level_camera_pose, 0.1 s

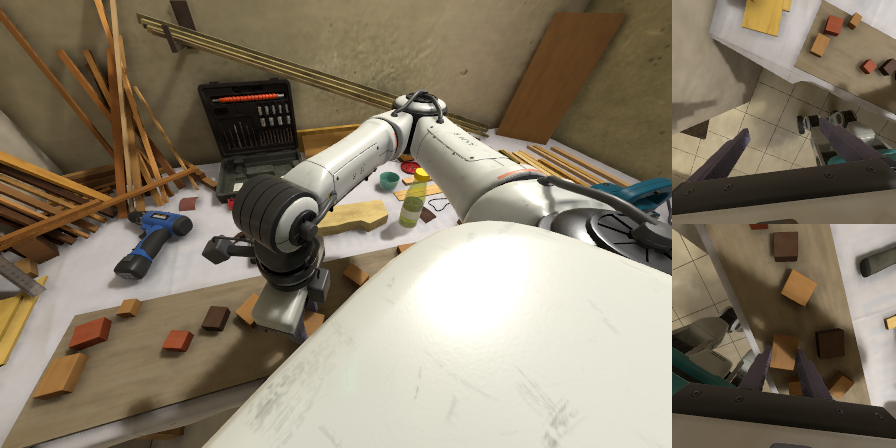R -54 402 155, 0 100 0, 24 0 97, 44. L -415 236 -144, 0 100 1, 68 0 73, 128. Base. Camera 461, 0 71 70, 100 0 0
R486601289500600500524500597044 L396559214500600501568500573128 B500500500

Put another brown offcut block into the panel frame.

R490593296500600500522500598034
